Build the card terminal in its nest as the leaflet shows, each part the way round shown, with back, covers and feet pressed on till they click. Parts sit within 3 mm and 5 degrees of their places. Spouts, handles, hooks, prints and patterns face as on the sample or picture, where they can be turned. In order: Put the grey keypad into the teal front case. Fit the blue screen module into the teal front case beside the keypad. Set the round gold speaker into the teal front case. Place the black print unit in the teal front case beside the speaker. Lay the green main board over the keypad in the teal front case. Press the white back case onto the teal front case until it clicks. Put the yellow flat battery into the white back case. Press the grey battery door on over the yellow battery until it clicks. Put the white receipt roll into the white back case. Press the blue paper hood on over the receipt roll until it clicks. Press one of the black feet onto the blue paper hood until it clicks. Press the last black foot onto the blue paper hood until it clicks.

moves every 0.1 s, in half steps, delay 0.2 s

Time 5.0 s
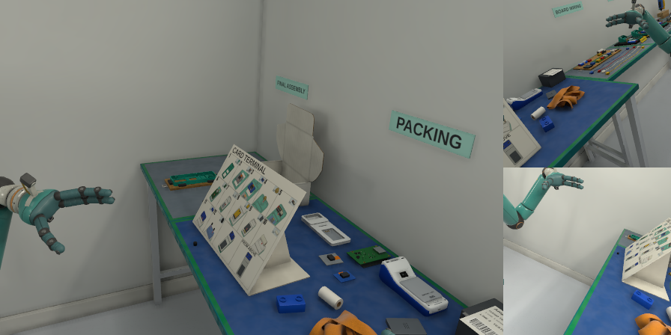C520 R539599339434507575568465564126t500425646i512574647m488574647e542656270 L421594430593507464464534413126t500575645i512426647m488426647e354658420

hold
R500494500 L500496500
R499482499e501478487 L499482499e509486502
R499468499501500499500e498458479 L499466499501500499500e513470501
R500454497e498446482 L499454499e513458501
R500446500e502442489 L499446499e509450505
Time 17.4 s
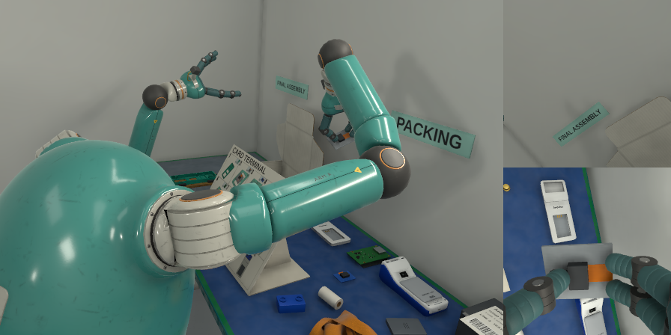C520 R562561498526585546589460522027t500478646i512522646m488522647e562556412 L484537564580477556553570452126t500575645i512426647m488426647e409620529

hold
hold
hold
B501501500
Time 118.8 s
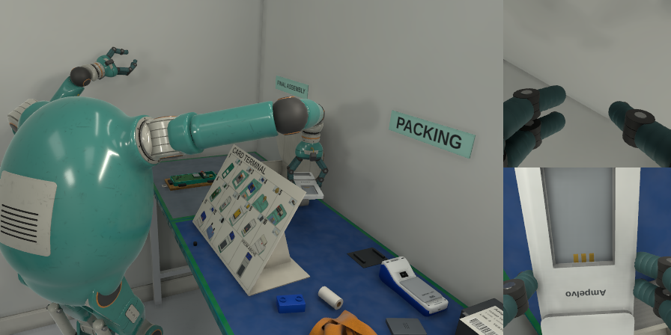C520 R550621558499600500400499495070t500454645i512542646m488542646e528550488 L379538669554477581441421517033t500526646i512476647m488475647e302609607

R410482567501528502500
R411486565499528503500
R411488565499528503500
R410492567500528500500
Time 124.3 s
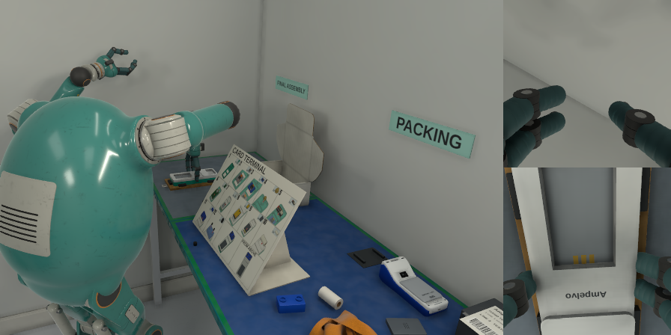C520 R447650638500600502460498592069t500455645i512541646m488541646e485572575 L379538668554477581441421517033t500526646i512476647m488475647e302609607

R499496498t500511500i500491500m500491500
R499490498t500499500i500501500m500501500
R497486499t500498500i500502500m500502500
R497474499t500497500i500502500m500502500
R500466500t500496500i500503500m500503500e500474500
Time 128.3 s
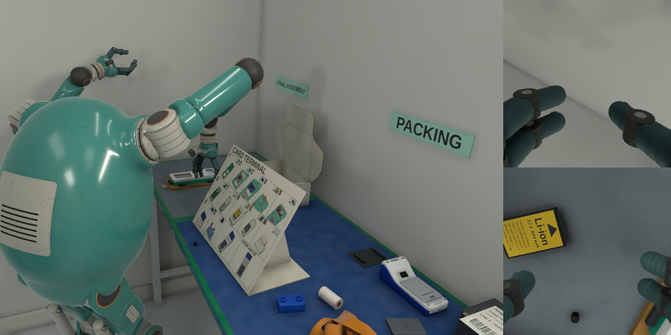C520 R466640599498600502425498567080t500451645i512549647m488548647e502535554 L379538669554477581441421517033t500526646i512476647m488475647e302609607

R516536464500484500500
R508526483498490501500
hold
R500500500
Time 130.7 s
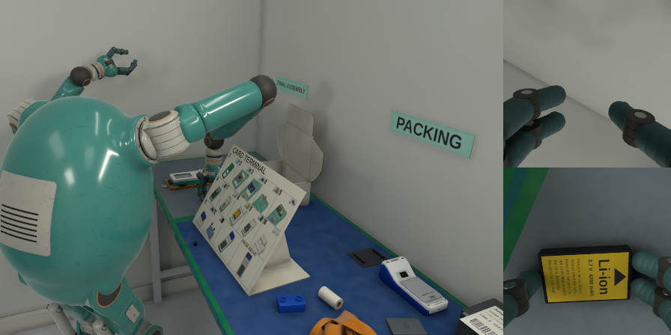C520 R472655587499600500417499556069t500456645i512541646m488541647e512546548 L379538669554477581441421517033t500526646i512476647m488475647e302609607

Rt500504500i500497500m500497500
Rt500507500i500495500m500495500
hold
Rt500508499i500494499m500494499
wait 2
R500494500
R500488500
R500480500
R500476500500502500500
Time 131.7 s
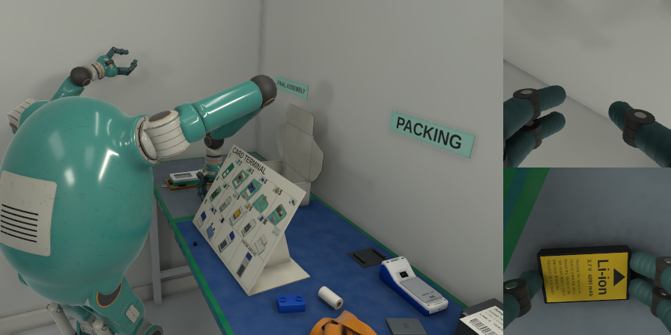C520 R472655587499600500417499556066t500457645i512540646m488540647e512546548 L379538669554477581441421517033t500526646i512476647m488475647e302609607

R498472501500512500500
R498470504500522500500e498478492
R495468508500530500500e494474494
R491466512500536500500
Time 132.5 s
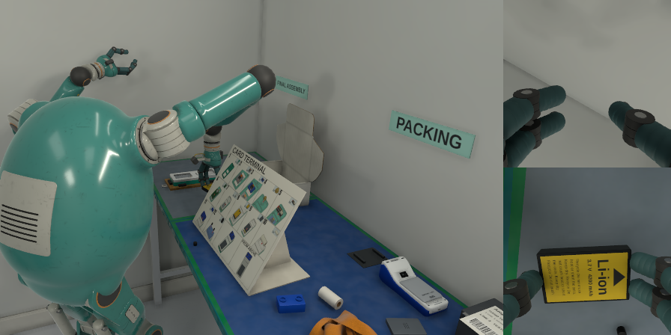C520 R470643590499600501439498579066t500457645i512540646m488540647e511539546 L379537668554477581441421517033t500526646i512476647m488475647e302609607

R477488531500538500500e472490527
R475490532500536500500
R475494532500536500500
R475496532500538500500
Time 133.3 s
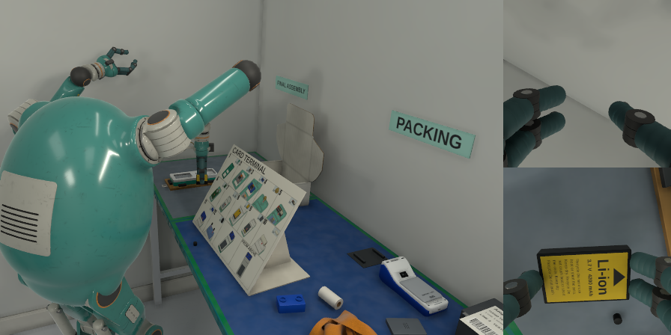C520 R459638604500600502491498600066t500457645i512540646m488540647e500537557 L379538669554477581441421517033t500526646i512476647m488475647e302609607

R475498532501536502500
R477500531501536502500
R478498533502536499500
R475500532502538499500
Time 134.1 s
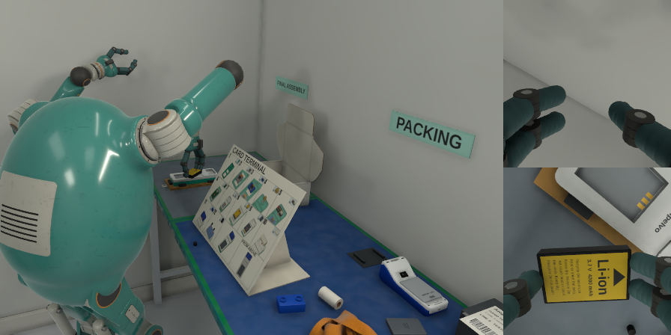C520 R448638618501600501546499589066t500457645i512540646m488540647e487538567 L379538669554477581441421517033t500526646i512476647m488475647e302609607

R475502532502538499500
R477506531502538499500
R478506533502536499500
R475508532500536500500
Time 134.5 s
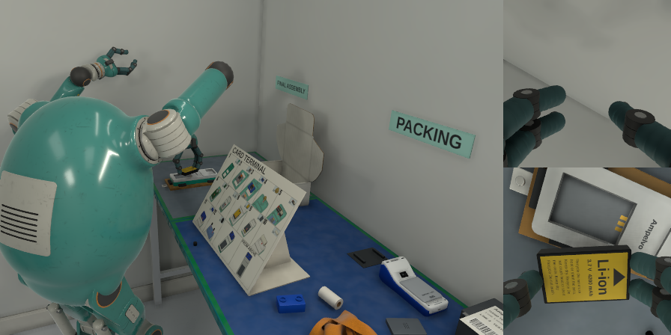C520 R443639625501600501569498572066t500457645i512540646m488540647e479540572 L379538669554477581441421517033t500526646i512476647m488475647e302609607

R477512528501536502500
R481514523501532502500
R489516516502526499500e474512511
R494518509500520500500e479508508
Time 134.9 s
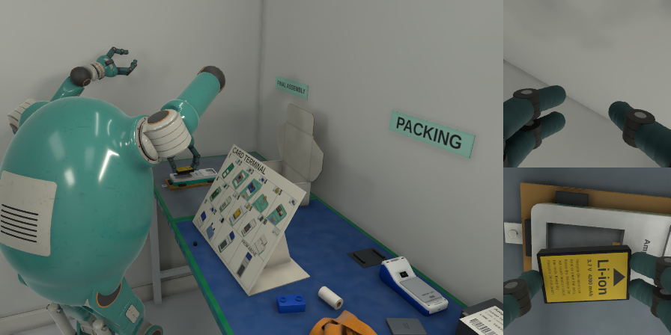C520 R438641631501600501586499551066t500457645i512540646m488540647e472544576 L379538669554477581441421517033t500526646i512476647m488475647e302609607

R498510504500512500500e490504504
hold
hold
hold
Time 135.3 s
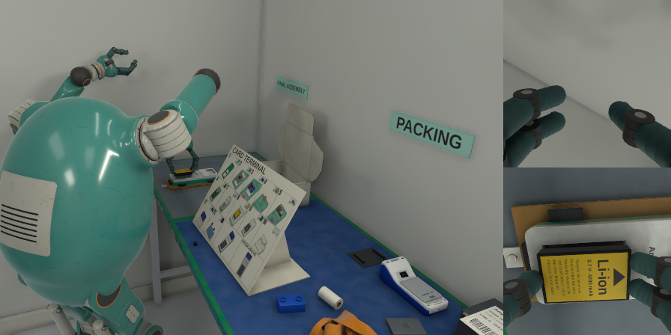C520 R437644633501600500592499539066t500457645i512540646m488540647e468546577 L379538669554477581441421517033t500526646i512476647m488475647e302609607

R500504500500498500500
R500510500
R499510498
R500508500
R500508500
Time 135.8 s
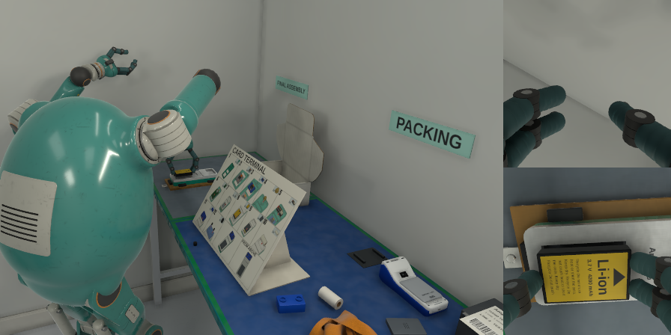C520 R437645633501600500592498540066t500457645i512540646m488540647e468547578 L379538669554477581441421517033t500526646i512476647m488475647e302609607

R500508500
R500504500
hold
hold
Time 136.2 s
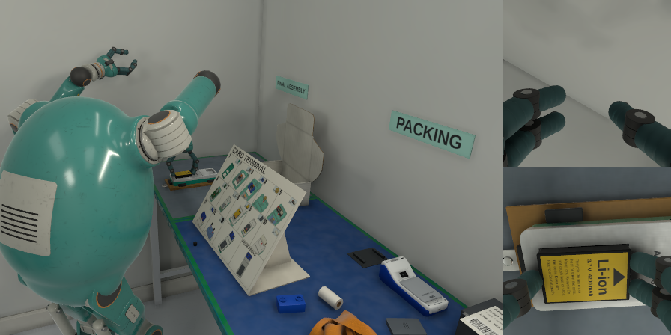C520 R437647633501600500591498540066t500457645i512540646m488540647e468548578 L379538669554477581441421517033t500526646i512476647m488475647e302609607

R500502500t500504500i500497500m500497500
Rt500499500i500499500m500499500
Rt500498500i500502500m500502500
Rt500497500i500503500m500503500
Rt500496500i500504500m500504500
Rt500495500i500505500m500505500
Rt500497500
Rt500499500m500504500
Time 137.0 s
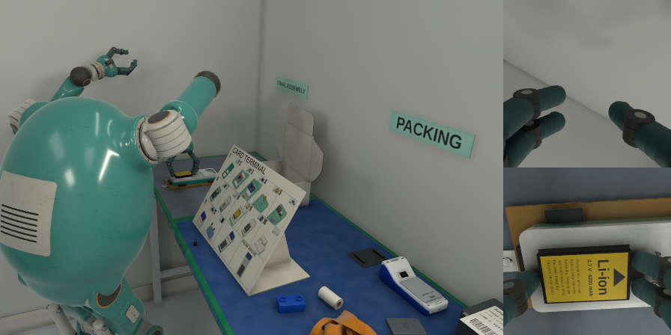C520 R437647633501600500592499540073t500453645i512543646m488543647e468548578 L379538669554477581441421517033t500526646i512476647m488475647e302609607

R500498500m500503500
R500494500m500503500
R500490500m500501500
R500484500t500501500
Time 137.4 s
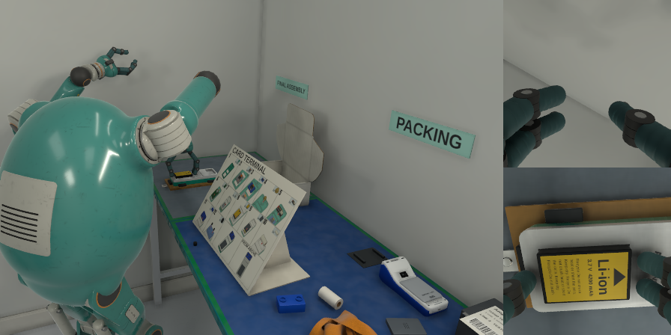C520 R437647633502600500591498540078t500451645i512546646m488547647e468548578 L379538669554477581441421517033t500526646i512476647m488475647e302609607

R500484500m500499500
hold
hold
hold
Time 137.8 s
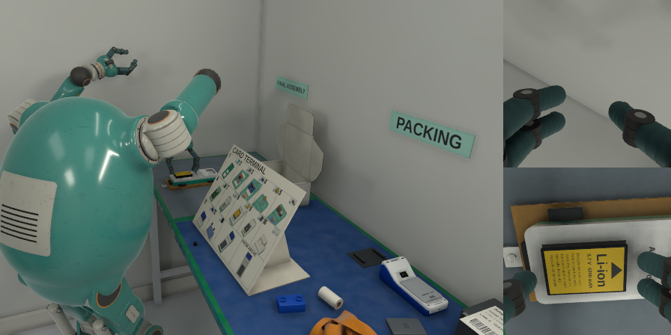C520 R437644633501600501591498540077t500452645i512546646m488547647e468546577 L379537669554477581441421517033t500526646i512476647m488475647e302609607

R500500500
R493500497
R463498483
R437498471
R451500478
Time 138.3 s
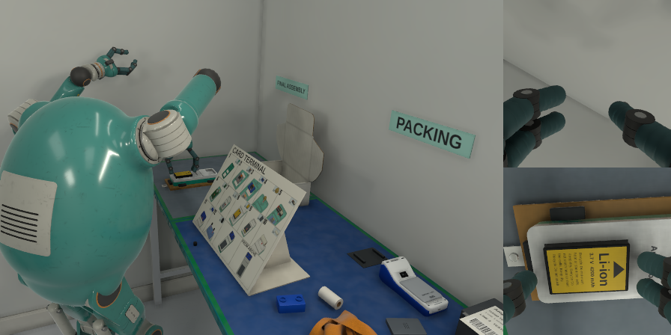C520 R436644632501600500592498540077t500452645i512546646m488547647e468546577 L379538669554477581441421517033t500526646i512476647m488475647e302609607

R480506491
R500508500
R501506502
R500506500
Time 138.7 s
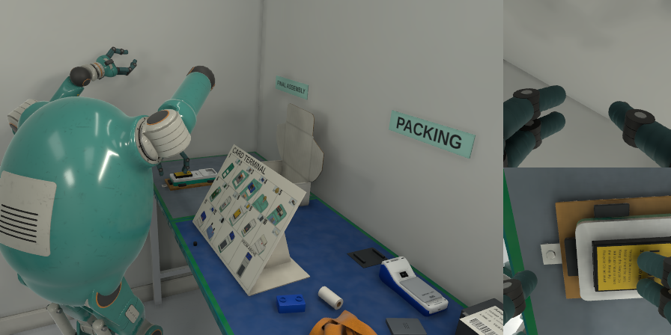C520 R427644628502600501592498540077t500452645i512546646m488547647e463544578 L379538669554477581441421517033t500526646i512476647m488475647e302609607

R500506500
R500506500
R500502500
R500494500e496492498
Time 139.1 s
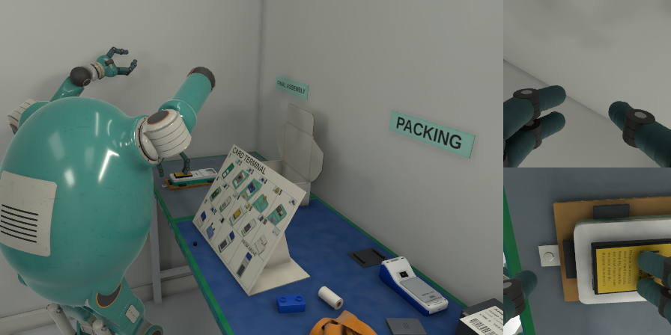C520 R427645628502600501592498540077t500452645i512546646m488547647e463545578 L379538668554477581441421517033t500526646i512476647m488475647e302609607

R500486500
R500486500
hold
hold
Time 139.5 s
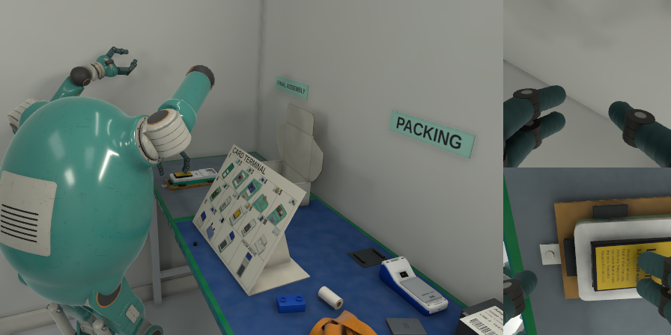C520 R427644628502600501591498540077t500452645i512546646m488547647e463544578 L379537669554477581441421517033t500526646i512476647m488475647e302609607

hold
R500504500
R497506499
R481504493
R466500486
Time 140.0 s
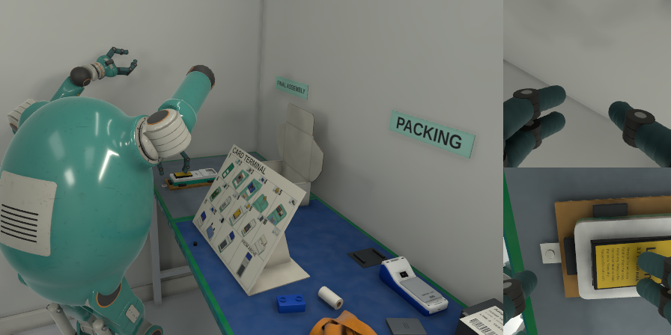C520 R427644628502600500591498540077t500452645i512546646m488547647e463544578 L379538669554477581441421517033t500526646i512476647m488475647e302609607

R472502489
R491506496
R500508500
R503506501
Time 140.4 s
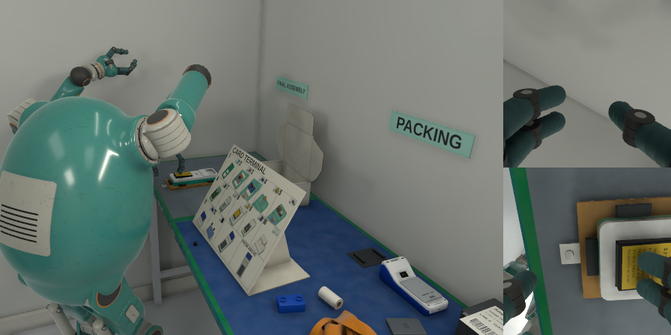C520 R422644626502600501591498540077t500452645i512546646m488547647e460543578 L379537668554477581441421517033t500526646i512476647m488475647e302609607

R502506499
R502508499
R502508499m500501500
R500504500
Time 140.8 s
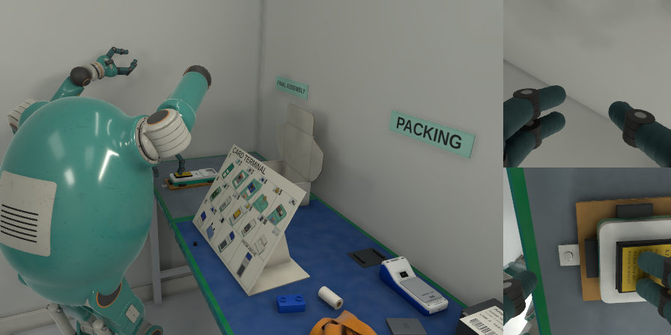C520 R423645626502600501592498540077t500452645i512546646m488546646e460544578 L379537668554477581441421517033t500526646i512476647m488475647e302609607

R500496500
R500488500
R500488500
R499494498
hold
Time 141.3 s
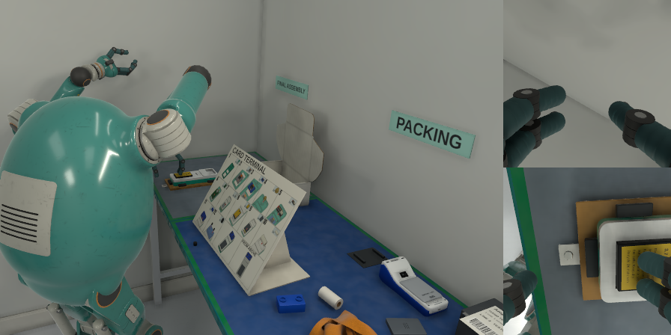C520 R423645626502600501592498540077t500452645i512546646m488547646e460544578 L379538669554477581441421517033t500526646i512476647m488475647e302609607

hold
R501478502t500504500i500495500m500496500
R501454502t500505500m500495500e501470490
R500430500i500495500m500495500e506456482
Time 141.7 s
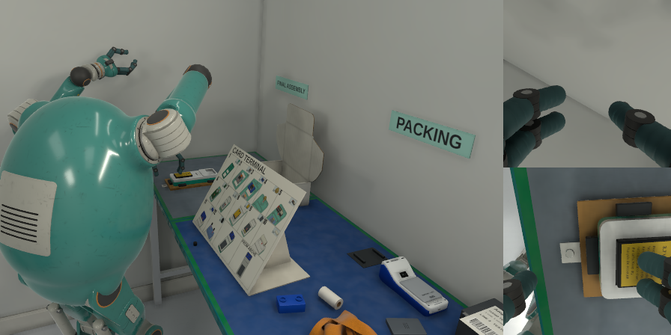C520 R423644626502600500591498540077t500452645i512546646m488547646e460543578 L379538669554477581441421517033t500526646i512476647m488475647e302609607

R500418500t500501500i500499500m500499500e507450477
R499404503t500509500i500493500m500493500
R500400500t500503500i500498500m500497500
R500398500t500509500i500493500m500493500
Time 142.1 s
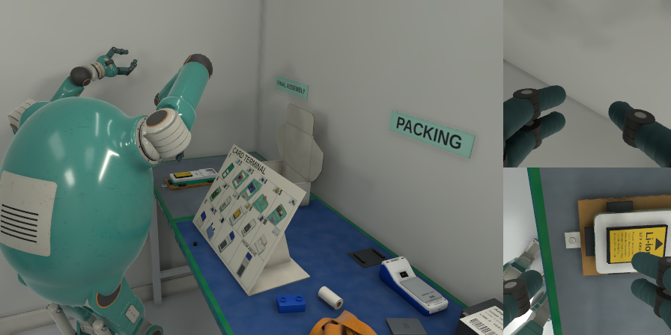C520 R423628626501600501591498540068t500457645i512542646m488542646e461535574 L379538669554477581441421517033t500526646i512476647m488475647e302609607

R500398500t500498500i500501500m500501500e504456472
R500398500m500501500e498458473
R501396502e496462474
R501406502e496472479
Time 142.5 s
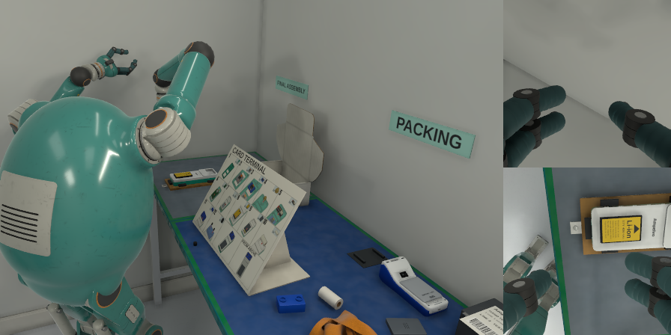C520 R423605626501600501591498541058t500462645i512537646m488538647e463525569 L379537668554477581441421517033t500526646i512476647m488475647e302609607

R498408501
R498428501500500500500
R500446500e503496498
R500470500e508504502
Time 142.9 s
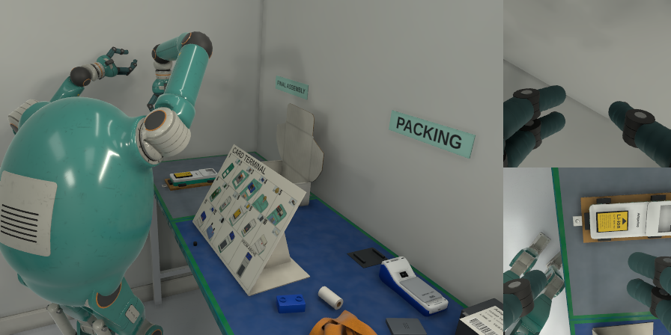C520 R422585626501600501591499541062t500460645i512539646m488539646e462518564 L379538669554477581441421517033t500526646i512476647m488475647e302609608

Re503502501
R501504502
hold
R500500500 B500500499
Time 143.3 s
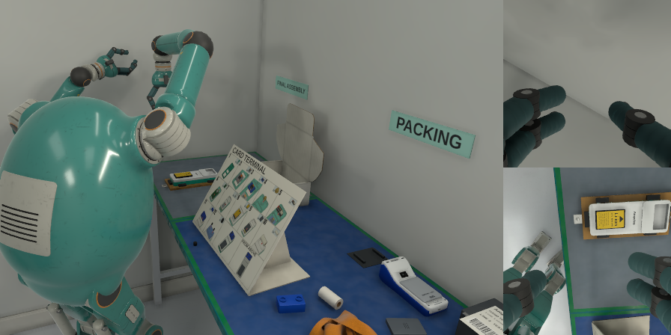C520 R423580626501600501591499541062t500460645i512539646m488539646e463518564 L379538669554477581441421517033t500526646i512476647m488475647e302609607

B500499494
B502496484
B503493472
B504491460
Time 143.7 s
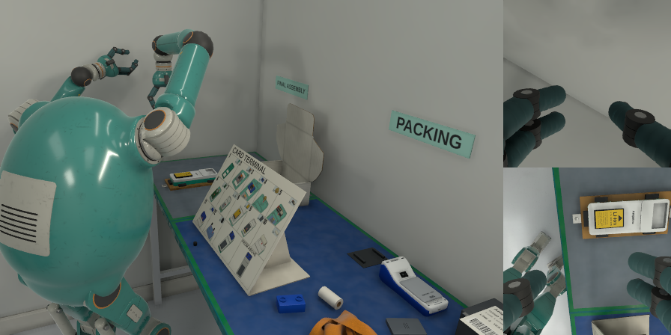C520 R424580626502600501592498540062t500460645i512539646m488539646e463517563 L381538669555477580441421518033t500526646i512476647m488475647e302609608

B505489450
B505486441
B506484434
B506483428
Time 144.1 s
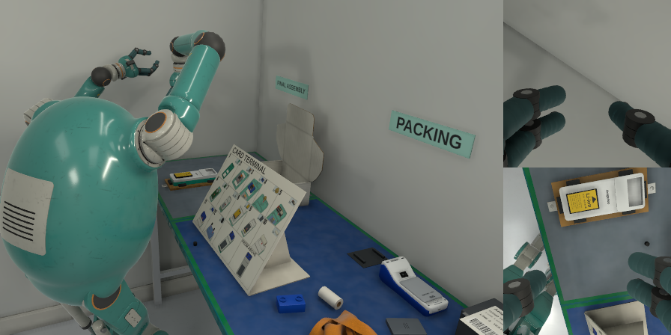C520 R443580621502600501596498528062t500460645i512539646m488539646e473517555 L406538669565477573444421525033t500526646i512476647m488475647e318609617

B507482424
B507482423
B507482422
B506483423
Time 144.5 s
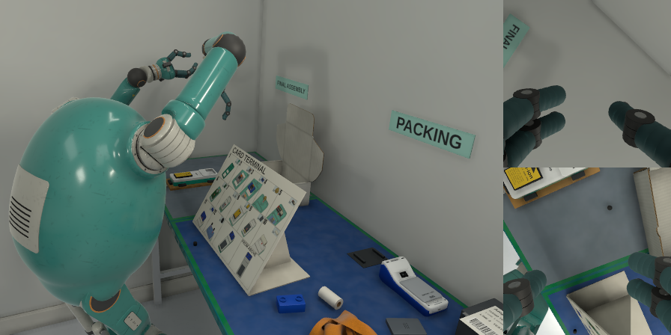C520 R474580606501600500600499506062t500460645i512539646m488539646e488517536 L448538661579477557451421537033t500526646i512476647m488475647e350609629

B506483427
B506484433
B506486439
B505488447
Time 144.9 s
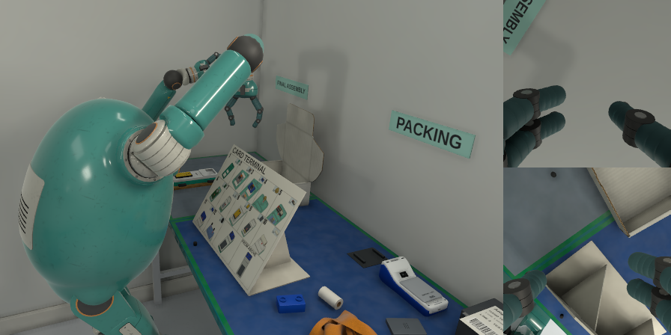C520 R501580584501600500599499483062t500460645i512539646m488539646e499517512 L489538643590477538460421547033t500526646i512476647m488475647e386609635

B504490457
B503493469
B502496480
B501498491
